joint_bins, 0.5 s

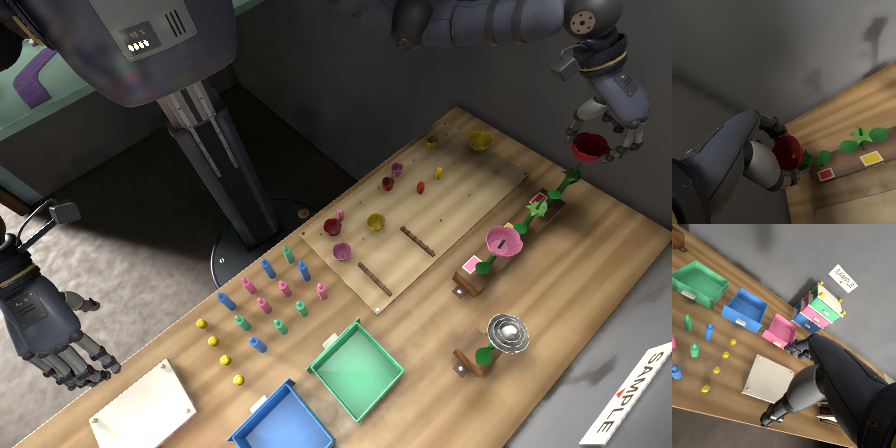R joints 43 82 -63 133 -141 59 -117, 431 -310 214, 0 0 -100, 100 0 0, 96, tips 15 -12 123, 21 106 124, 4 106 125, -13 107 122, -28 104 102. L joints 35 41 4 70 35 -75 -2, 613 549 226, 0 -1 -100, -97 -25 0, 46, tips 15 -13 124, 24 -74 126, 6 -75 125, -10 -42 56, -22 -42 51. Torso joints 820. Base. Camera 772 -32 742, -48 21 -85, 54 84 -10

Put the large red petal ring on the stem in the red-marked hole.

128 128 128 128 128 128 128 255 128 128 128 128 128 128 128 128 128 128 128 128 128 128 128 128 125 126 121 126 135 126 83 128 128 128 128 128 128 128 128 128 128 128 128 128 128 128 128 128 128 128
